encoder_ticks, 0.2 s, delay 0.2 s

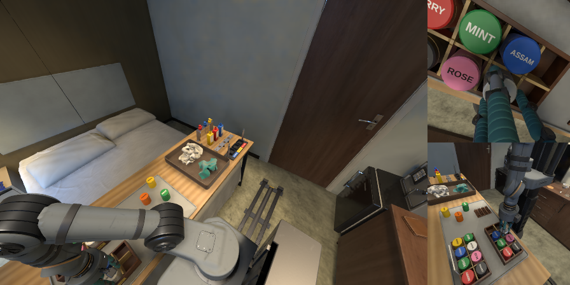R joints -22 -28 49 124 -2 9 -24, 402 291 84, 0 0 -100, 95 -32 0, 50. Torso joints 846. Base. Camera -8 102 909, 46 -61 -65, -79 -61 0
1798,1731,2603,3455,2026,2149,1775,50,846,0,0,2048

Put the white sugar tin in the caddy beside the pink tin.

1799,1730,2613,3451,2030,2141,1775,40,846,0,0,2048
